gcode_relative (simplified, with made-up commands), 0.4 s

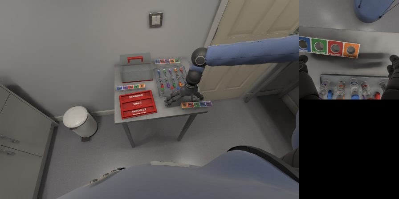R 580 -312 872, 0 1 -100, 0 100 1, 152, tips 0 -119 157, 15 118 160, -15 119 160. Base. Head -8 57. Camera 125 -18 1673, 53 -7 -84, -14 -99 0

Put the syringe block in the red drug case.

G91 G1 X-1.0 Y-1.1 Z21.9 A-0.4 B0.1 C0.0 S152.3
